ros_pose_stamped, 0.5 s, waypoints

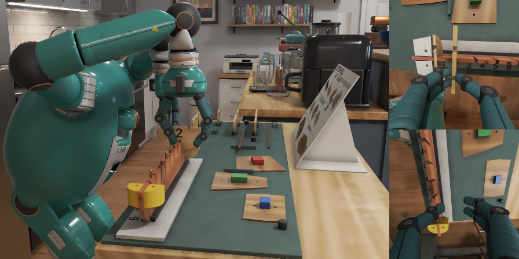R 435 -466 166, 2 1 -100, 100 0 2, 34, tips 0 -26 145, 12 25 146, -12 25 147. L 349 -247 132, 3 8 -100, -1 -100 -8, 1, tips 0 9 145, 12 -9 146, -12 -9 146. Base. Camera 597 -1305 384, -16 96 -23, 99 17 0
right_pose: {position: {x: 0.4353, y: -0.4663, z: 0.1663}, orientation: {x: 0.707, y: 0.707, z: 0.008, w: 0.004}}
right_gripper: {position: 0.0344}
right_thumb: {thumb_x: 0.0000, thumb_y: -0.0261, thumb_z: 0.1450}
right_index: {index_x: 0.0115, index_y: 0.0255, index_z: 0.1464}
right_middle: {middle_x: -0.0115, middle_y: 0.0253, middle_z: 0.1470}
left_pose: {position: {x: 0.3490, y: -0.2472, z: 0.1323}, orientation: {x: -0.999, y: 0.007, z: -0.016, w: 0.038}}
left_gripper: {position: 0.0006}
left_thumb: {thumb_x: 0.0000, thumb_y: 0.0089, thumb_z: 0.1448}
left_index: {index_x: 0.0115, index_y: -0.0091, index_z: 0.1460}
left_middle: {middle_x: -0.0115, middle_y: -0.0086, middle_z: 0.1462}
base: {forward: 0.0000, left: 0.0000, turn_left: 0.000}

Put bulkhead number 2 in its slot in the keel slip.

right_gripper: {position: 0.0342}
right_thumb: {thumb_x: 0.0000, thumb_y: -0.0263, thumb_z: 0.1450}
right_index: {index_x: 0.0115, index_y: 0.0261, index_z: 0.1464}
right_middle: {middle_x: -0.0115, middle_y: 0.0252, middle_z: 0.1471}
left_pose: {position: {x: 0.3489, y: -0.2471, z: 0.1235}, orientation: {x: -0.999, y: 0.007, z: -0.007, w: 0.039}}
left_gripper: {position: 0.0000}
left_thumb: {thumb_x: 0.0000, thumb_y: -0.0061, thumb_z: 0.1376}
left_index: {index_x: 0.0115, index_y: 0.0023, index_z: 0.1415}
left_middle: {middle_x: -0.0115, middle_y: 0.0039, middle_z: 0.1407}
base: {forward: 0.0000, left: 0.0002, turn_left: 0.000}
